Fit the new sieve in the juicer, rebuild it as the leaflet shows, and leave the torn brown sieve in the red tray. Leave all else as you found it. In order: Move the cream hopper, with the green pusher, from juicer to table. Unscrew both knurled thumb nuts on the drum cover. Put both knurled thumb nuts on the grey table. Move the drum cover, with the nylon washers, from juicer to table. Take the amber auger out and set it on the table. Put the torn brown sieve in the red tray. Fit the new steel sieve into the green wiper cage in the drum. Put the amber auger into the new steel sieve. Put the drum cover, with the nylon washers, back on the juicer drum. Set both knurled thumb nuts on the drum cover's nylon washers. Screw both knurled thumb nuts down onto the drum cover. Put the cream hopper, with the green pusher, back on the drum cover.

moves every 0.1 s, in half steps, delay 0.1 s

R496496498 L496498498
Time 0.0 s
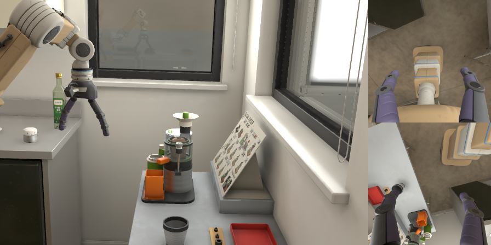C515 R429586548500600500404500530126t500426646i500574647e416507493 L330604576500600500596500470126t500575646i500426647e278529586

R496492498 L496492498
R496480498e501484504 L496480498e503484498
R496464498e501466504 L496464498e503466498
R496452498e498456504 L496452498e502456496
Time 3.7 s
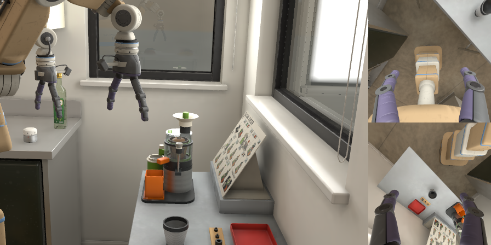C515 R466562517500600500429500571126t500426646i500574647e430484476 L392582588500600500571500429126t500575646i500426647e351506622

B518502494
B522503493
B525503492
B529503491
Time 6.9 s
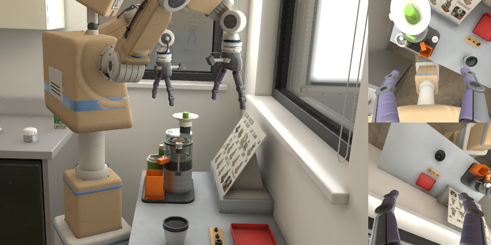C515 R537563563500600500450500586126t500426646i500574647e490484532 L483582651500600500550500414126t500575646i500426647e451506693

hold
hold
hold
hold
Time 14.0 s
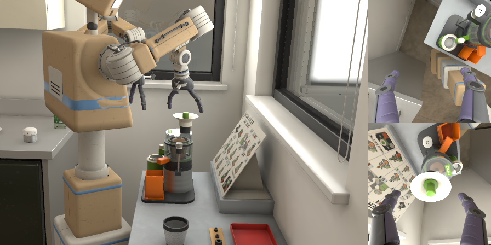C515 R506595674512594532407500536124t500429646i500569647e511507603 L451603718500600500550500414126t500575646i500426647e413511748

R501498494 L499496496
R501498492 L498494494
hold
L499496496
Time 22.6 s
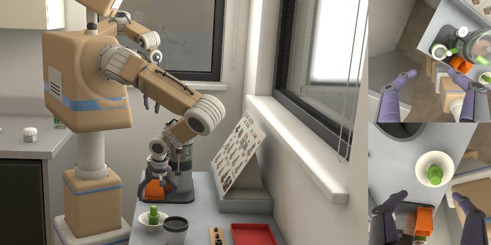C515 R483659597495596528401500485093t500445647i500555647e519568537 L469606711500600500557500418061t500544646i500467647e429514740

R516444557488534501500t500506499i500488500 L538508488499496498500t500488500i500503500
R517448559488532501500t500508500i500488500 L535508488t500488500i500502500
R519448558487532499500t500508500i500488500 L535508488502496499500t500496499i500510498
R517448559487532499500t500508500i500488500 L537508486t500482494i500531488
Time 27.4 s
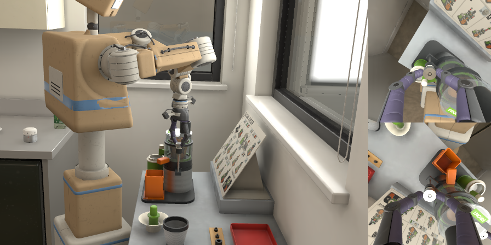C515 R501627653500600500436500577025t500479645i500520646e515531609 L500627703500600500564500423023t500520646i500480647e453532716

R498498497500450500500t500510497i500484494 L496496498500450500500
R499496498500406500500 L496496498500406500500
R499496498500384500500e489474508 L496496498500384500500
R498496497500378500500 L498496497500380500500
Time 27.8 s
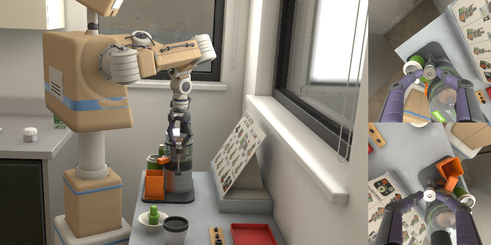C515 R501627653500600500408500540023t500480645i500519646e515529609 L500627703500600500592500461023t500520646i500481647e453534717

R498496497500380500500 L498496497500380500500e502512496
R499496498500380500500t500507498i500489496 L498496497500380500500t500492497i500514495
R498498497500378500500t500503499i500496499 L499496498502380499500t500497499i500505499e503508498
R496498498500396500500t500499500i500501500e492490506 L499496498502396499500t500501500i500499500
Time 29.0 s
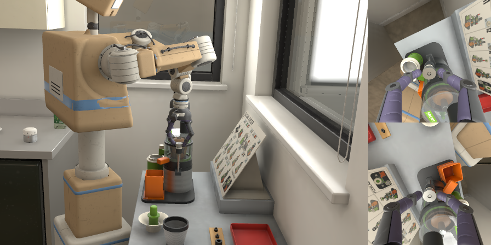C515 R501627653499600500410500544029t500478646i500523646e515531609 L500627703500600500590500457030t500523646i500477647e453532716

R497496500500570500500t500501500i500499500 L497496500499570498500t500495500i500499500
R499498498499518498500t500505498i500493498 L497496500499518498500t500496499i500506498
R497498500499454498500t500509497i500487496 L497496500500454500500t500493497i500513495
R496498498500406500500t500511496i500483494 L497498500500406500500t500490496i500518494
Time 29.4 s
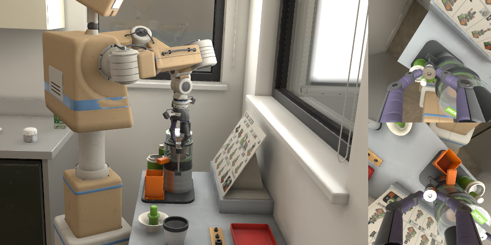C515 R501627653500600500431500572024t500480646i500521647e516533608 L500627703500600500569500428024t500520646i500479647e453529716

R496496498500384500500e492474506 L497498500500384500500
R498496497500380500500t500512496i500484494 L497496500500378500500i500517494
R496496498500380500500 L496496498500378500500
R496496498500378500500t500509497i500488496e487474509 L498496497500378500500t500493498i500513496
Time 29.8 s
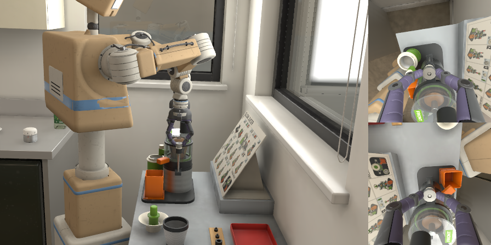C515 R501627653500600500400500496023t500480646i500520646e514528609 L500627703500600500600500504023t500519646i500480646e453534718

R496496498500378500500t500503499i500496499 L499496498501380502500t500498499i500504499e507514495
R496496498500396500500t500499500i500501500 L499496498500398500500t500501500i500499500
R498496497501480502500t500497500i500504500 L498496497502480499500t500503500i500497500
R499498498501570502500t500496500i500505500 L498496497502568499500t500505500i500497500
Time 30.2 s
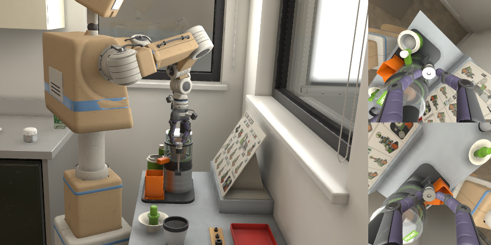C515 R501627653500600500431500428026t500478646i500520647e512523611 L500627703500600499569500572026t500520646i500478647e452538719

R499498498500612500500e511522495 L499498498500612500500
R498498497500616500500 L497498500500618500500
R497498500500620500500 L494496499500622500500
R499498498500622500500t500506500i500495500 L496496498500622500500t500496500i500505500
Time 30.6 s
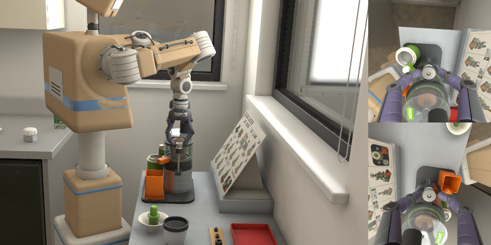C515 R501627653500600500400500500033t500475646i500525647e514527609 L500627703500600500600500500033t500525646i500475647e453534718

R499498498499618498500i500495500e506524498 L499496498500618500500
R498498497500614500500t500506500i500495500 L497498500500612500500t500496500i500505500e504488488
R497498500500572500500t500501500i500499500 L496498498500572500500t500496501i500501500
R499498498500516500500t500505498i500493498 L496498498500516500500t500498500i500504499
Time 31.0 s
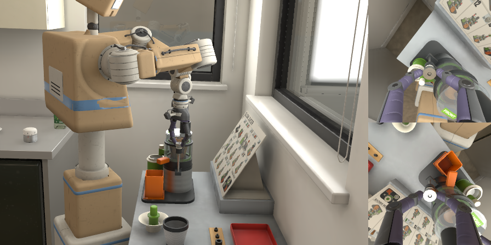C515 R501627653500600500432500574025t500480647i500522647e516533608 L500627703500600500568500426026t500521646i500479647e453529715

R497496500500454500500t500509496i500486495 L497496500500454500500t500495498i500510497
R496496498500406500500t500511496i500483494 L497498500500406500500t500491496i500517494
R496496498500384500500e492472506 L497498500502384499500t500490496i500517494
R496496498500382500500t500511496i500484494 L496496498502382499500t500489496i500518493
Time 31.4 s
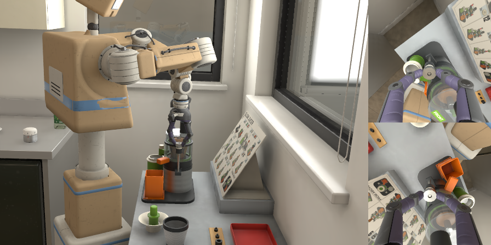C515 R501627653500600500408500540023t500480646i500520646e516532608 L500627703499600500592500460023t500520646i500480647e453531716

R496496498500380500500 L496496498500378500500
R498496497500382500500t500509497i500488496 L499496498500380500500t500492498i500513496
R498496497500382500500t500503499i500496499e485472510 L499496498502382499500t500497499i500505499e502512499
R496496498500394500500t500499500i500501500 L498496497502396499500t500502500i500499500
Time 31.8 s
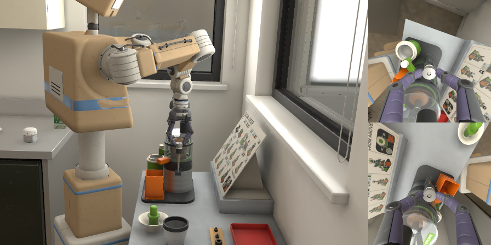C515 R501627653500600500411500454023t500480646i500519646e513526610 L500627703500600500588500547023t500519646i500479647e453537718

R496496498500476500500t500497500i500504500 L498496497500478500500t500504500i500497500
R498498497500568500500t500496500i500505500 L499498498500568500500t500505500i500496500
R500498497502614499500 L499498498500612500500t500503500
R500498497502620499500 L496496498500620500500t500502500
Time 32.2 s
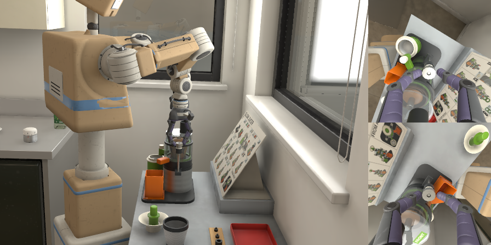C515 R501627653500600500405500468032t500475646i500524646e513526610 L500627703500600500594500533032t500524646i500475647e453535717

R499498498500618500500e508526497 L496496498500620500500
R497498500500620500500t500506500i500495500 L496496498500620500500t500496500i500506499
R497496500500618500500i500495500 L497496500500618500500
R498498497500612500500t500506500i500495500 L497498500499612498500t500496500i500506499
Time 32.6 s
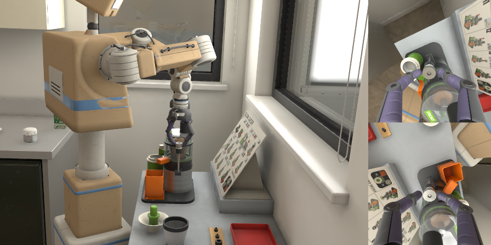C515 R501627653500600500410500543028t500477646i500523646e515530609 L500627703499600500590501457029t500523646i500477647e453531716

R498498497500570500500t500502499i500499500 L496498498499570498500t500496500i500501500e500496497
R499498498500524500500t500505498i500493498 L497496500500522500500t500498499i500504499
Rt500508497i500487496 Lt500494498i500511497
Rt500511496i500482493 Lt500490496i500517494
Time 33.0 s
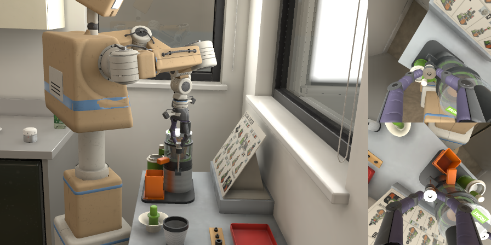C515 R501627653500600500436500577024t500480646i500521647e516534608 L500627703500600500564500423025t500521646i500479647e453529715

Ri500483494
Rt500511496i500483494 Lt500489496i500516494
R499496498500492500500 L496496498500492500500
R497496500500450500500e493482507 L496496498500450500500
R496496498500406500500 L496496498500406500500
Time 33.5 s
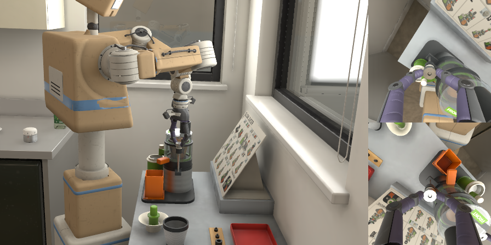C515 R501627653500600500431500572023t500481646i500520646e516534608 L500627703500600500569500428023t500520645i500481646e453529715

R496496498500384500500 L496496498502386499500
R496496498500382500500 L498496497502382499500
R496496498500380500500 L498496497500380500500
R496496498500378500500t500509497i500488496e487470506 L498496497500378500500t500492498i500512496
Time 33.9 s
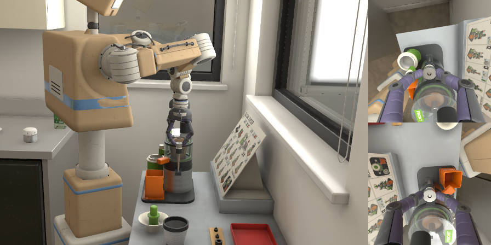C515 R501627653500600500400500495023t500480646i500519646e514529609 L500627703500600500600500505023t500520645i500480646e453533717

R496496498500382500500t500503499i500496499 L499496498500382500500t500498499i500504499e503518498
R496496498500396500500t500499500i500501500 L499496498500396500500t500502500i500499500
R498496497501478502500t500498500i500504500 L498498497500478500500t500504500i500498500
R498498497501570502500t500497500i500505500 L498498497500570500500t500505500i500497500
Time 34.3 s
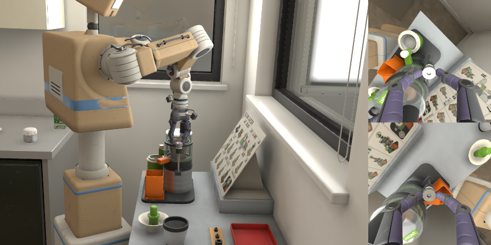C515 R501627653500600500427500432027t500477646i500521646e512523611 L500627703500600500573500568027t500522646i500478647e453538718

R499498498500612500500 L499496498502612499500t500503500
R499498498500618500500e509526496 L497496500502620499500
R499498498500622500500t500499500 L496498498500622500500
R498498497500622500500t500506500i500495500 L496498498498620501500t500496501i500506500
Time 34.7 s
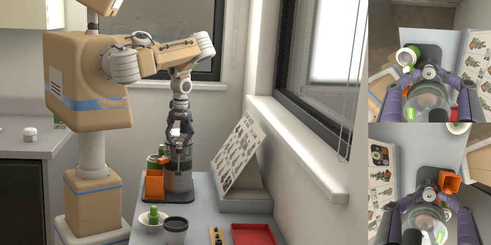C515 R501627653500600500400500500033t500475646i500525646e514527609 L500627703500600501600500500032t500525646i500476647e453534717

R499498498500620500500t500506500i500495500 L496496498500618500500
R499498498500610500500t500506500i500495500e505520497 L496496498499610498500t500496500
R496496498500570500500t500502499i500499500 L497496500500572500500t500494500i500501500
R497496500499518498500t500505498i500492498 L497498500500518500500t500495499i500507498
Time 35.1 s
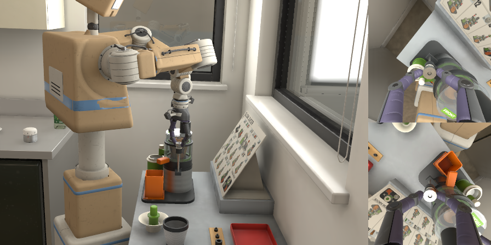C515 R501627653500600500432500573025t500480647i500522647e516533608 L500627703500600500568500427026t500521646i500479647e453529716

R497498500500454500500t500509496i500486495 L497498500500454500500t500492497i500513495
R497496500500406500500t500506498i500490497 L497498500500406500500t500494497i500511496
R499496498500384500500t500505499i500493498 L497496500500384500500t500496498i500509497
R497496500500382500500t500506498i500492497 L496496498500382500500t500495498i500510497
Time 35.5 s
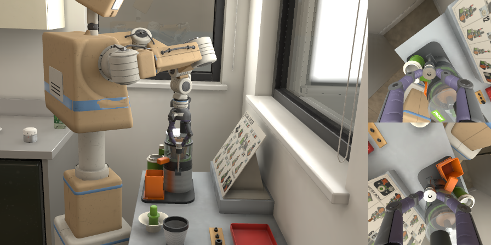C515 R501627653500600500408500540024t500480646i500520646e515531608 L500627703500600500592500460023t500520646i500480647e453531716

R496496498500378500500t500508498i500490497e487468509 L496496498500378500500t500493498i500512496
R496498498500380500500t500506498i500492497 L497496500502380499500t500494498i500510497
R496496498500382500500t500502499i500498499 L498496497502382499500t500498499i500503499e502514496
R496496498500398500500t500499500i500502500 L498496497500398500500t500502500i500499500
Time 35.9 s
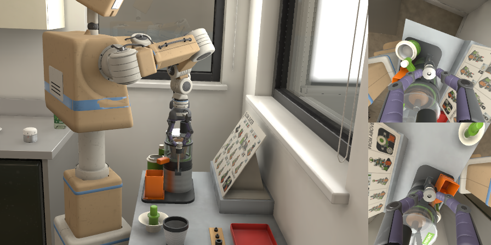C515 R501627653500600500417500444024t500479646i500520646e512524611 L500627703500600500583500556024t500520646i500479647e453537718

R498496497500478500500t500497500i500504500 L499496498500478500500t500504500i500497500
R498498497500570500500t500496500i500506501 L497498500500568500500t500505500i500496500
R499498498500612500500i500504500 L496498498500612500500
R499498498500620500500i500502500 L496496498500620500500
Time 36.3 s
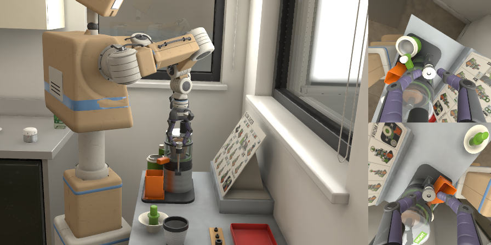C515 R501627653500600500405500468034t500475647i500525647e513526610 L500627703500600500595500532033t500525646i500475647e453535718

R499498498500618500500e510520493 L496496498500618500500
R498498497500618500500t500506499i500495500 L497498500500618500500t500495500i500506500
R497496500500618500500i500490500 L497498500500618500500
R499498498500610500500t500506500i500495500 L497496500499610498500t500495500i500506500
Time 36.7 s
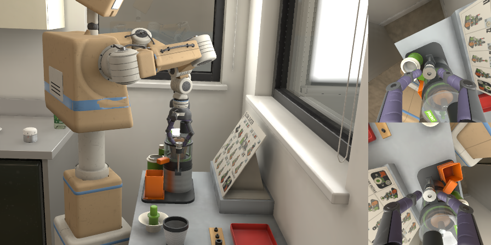C515 R501627653500600500410500544029t500477646i500523646e515530609 L500627703499600500590501456029t500523646i500477647e453531716

R499498498499568498500t500499500i500499500 L496496498499568498500t500495500i500503500e500498500
R499498498499518498500t500504499i500494498 L497496500500518500500t500497499i500506498
R496498498500454500500t500507497i500487495 L497498500500454500500t500493498i500511496
R498498497500406500500t500506498i500490497 L497498500500406500500t500494497i500510496
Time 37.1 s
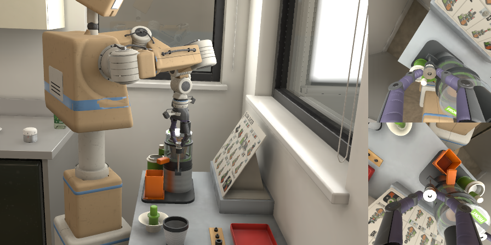C515 R501627653500600500425500566024t500480646i500520647e516533608 L500627703500600500575500434024t500521646i500480647e453530716

R498496497500386500500t500504499i500493498e490472507 L496498498500386500500t500495498i500508497
R498496497500380500500t500505498i500492497 L496496498500380500500t500495498i500509497
R498496497500380500500t500506498i500490497 L496496498500380500500t500494498i500511496e500522500
R499496498500380500500t500505498i500492497 L498498497500380500500t500495498i500509497
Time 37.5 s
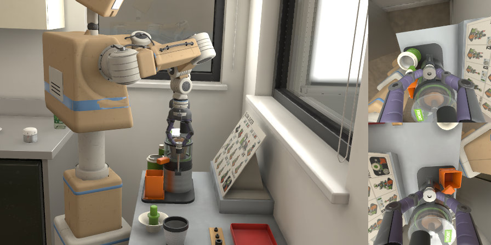C515 R501627653500600500401500484024t500479646i500520646e514527610 L500627703500600499599500516024t500520646i500480647e452535718

R498496497500380500500t500502500i500498500 L499496498501380502500t500498499i500503499e507512495
R496496498500396500500t500499500i500502500 L499496498500396500500t500501500i500499500
R496496498500478500500t500497500i500504500 L499496498502478499500t500504500i500497500
R499498498501568502500t500497500i500505500e508512494 L498498497500568500500t500505500i500497500
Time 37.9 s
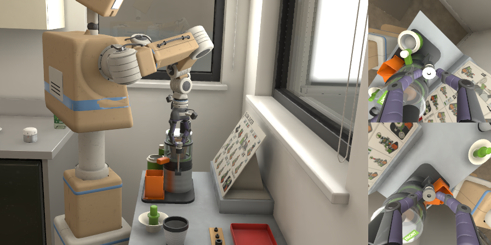C515 R501627653500600499430500428027t500477646i500521646e512523611 L500627703500600500570500572027t500521646i500477647e452537719

R499498498500612500500 L498498497500612500500
R499498498500618500500 L496496498500618500500i500498500
R498498497502620499500t500499500 L496496498500620500500
R498498497500618500500t500505500i500495500 L496498498500618500500t500495501i500506500
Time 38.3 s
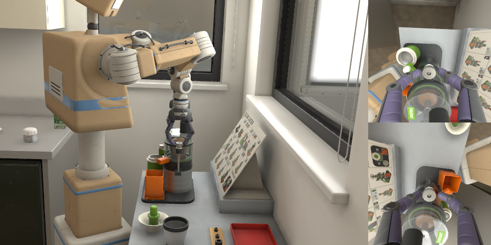C515 R501627653500600500400500501033t500475646i500525646e514527609 L500627703500600500600500499034t500526646i500475647e453533717

R499498498500618500500i500495500 L497498500500618500500t500490501i500506500
R497498500500612500500t500505500i500495500e504520499 L497496500500610500500t500495500i500506500e501490492
R497498500500568500500t500501500i500495500 L496496498500568500500i500502499
R497496500500516500500t500504498i500494498 L494498499499518498500t500495498i500508497
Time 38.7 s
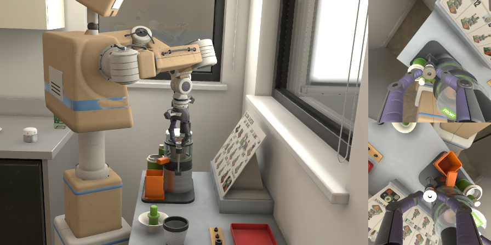C515 R501627653500600500432500574026t500479646i500522647e516533608 L500627703499600500568500427026t500521647i500478647e453529715

R498496497500454500500t500508497i500488496 L497498500499456498500t500490496i500514495
R498498497499406498500t500512496i500484494 L497496500500404500500t500487496i500518494
R499496498500386500500 L496496498500384500500t500488496i500517494
R497496500500380500500t500511496i500484494 L496496498500380500500t500489496
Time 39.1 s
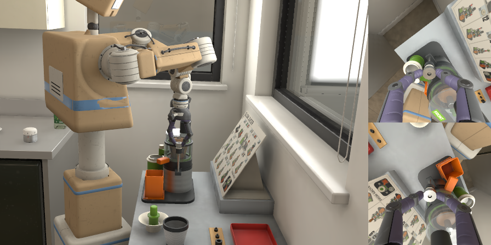C515 R501627653500600500404500528023t500480646i500520646e515530609 L500627703500600499596500472023t500519646i500480647e453533718

R496496498500382500500e489472508 L496496498501382502500
R496496498500380500500t500508497i500488496 L498496497501380502500t500492497i500513496
R496496498500380500500t500503499i500496499 L498496497500380500500t500497499i500505499e503510498
R496496498500398500500t500499500i500502500 L498496497502398499500t500501500i500499500
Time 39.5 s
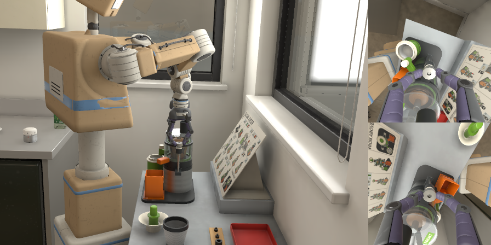C515 R501627653500600500412500453023t500480646i500520646e513526610 L500627703500600500588500548023t500519646i500479647e453537718

R498496497500480500500t500498500i500504500 L499496498502480499500t500503500i500497500
R498498497500568500500t500497500i500505500e508512494 L497496500500570500500t500505500i500495500
R499498498502610499500 L496496498500612500500
R499498498502618499500 L496498498500618500500
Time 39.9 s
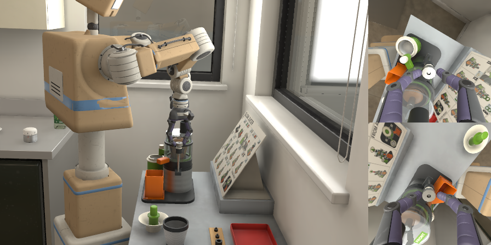C515 R501627653500600500410500457031t500476646i500524646e513525610 L500627703500600500590500543032t500524646i500475647e453536718

R499498498500620500500t500499500 L497498500500618500500t500502500i500500499
R499498498500622500500t500505500i500495500 L497498500500620500500t500495500i500506500
R497498500500620500500i500495500e508520494 L497496500500620500500i500507500
R498498497500612500500t500505500 L496496498500612500500t500495500i500505500
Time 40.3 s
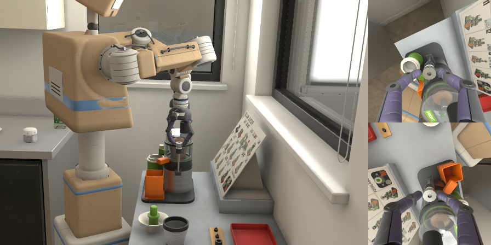C515 R501627653500600500415500553027t500479646i500522646e516531608 L500627703500600500585500447027t500522646i500478647e453529716

R498496497500570500500t500501500i500499500 L496498498500570500500t500499500i500506500e502500496
Rt500505498i500493498 Lt500496499i500506498
R497498500500504500500t500508497i500487496 L497498500500504500500t500492497i500512496
Rt500511496i500483494 Lt500488495i500516493
